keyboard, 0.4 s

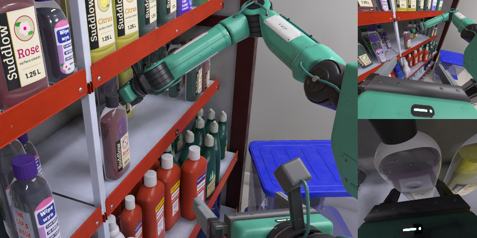R -226 540 1145, -80 53 27, 32 -1 95, 87. L 86 349 414, -26 29 92, 97 10 23, 110. Camera 1713, 0 47 88, 100 0 0

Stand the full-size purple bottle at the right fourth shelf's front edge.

R> d51 r1 s40 e2 x5
